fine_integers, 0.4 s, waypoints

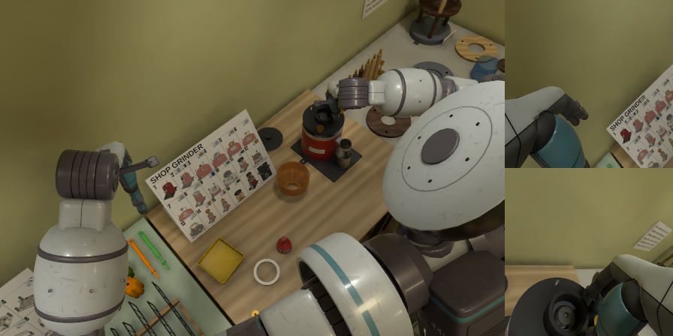R 661 -208 212, 3 -3 -100, 88 -47 4, 28, tips 16 33 153, 34 81 154, 9 82 154. L 519 480 508, 0 0 -100, -100 0 0, 119, tips 21 14 152, 30 -130 154, 6 -130 154. Base. Camera -4 361 1208, 51 -18 -85, -45 -89 -9
66090,-20810,21230,26631,15924,239,2846,1590,3280,15286,3364,8148,15449,897,8183,15420,51906,48036,50822,22207,-22192,-32,11900,2136,1351,15194,2991,-12959,15360,575,-13010,15448,0,0,0

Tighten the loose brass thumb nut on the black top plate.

64728,-22740,21232,26554,16091,245,2725,2154,3370,15302,3372,8164,15451,916,8028,15393,51726,47963,50919,22208,-22199,6,11900,2136,1350,15194,2992,-12958,15360,575,-13009,15449,11,16,12
